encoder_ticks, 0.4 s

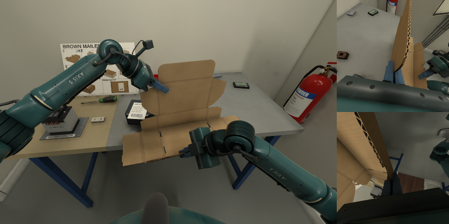R joints 23 39 -37 131 -129 77 -47, 384 -76 926, 32 53 -78, -88 -14 -46, 3. L joints 74 23 -59 81 -87 68 -30, 558 -22 1078, 13 -73 -67, -98 -18 0, 2. Torso joints 417. Base. Head -4 41. Camera 113 -5 1353, 75 -5 -66, -7 -100 0
2306,2492,1623,3540,575,2929,1509,3,2888,2309,1372,2965,1061,2824,1710,2,417,0,0,2048,2003,2514

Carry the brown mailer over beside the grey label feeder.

2301,2493,1626,3542,571,2924,1514,0,2886,2309,1372,2966,1060,2820,1716,0,417,-21,39,2066,2002,2514
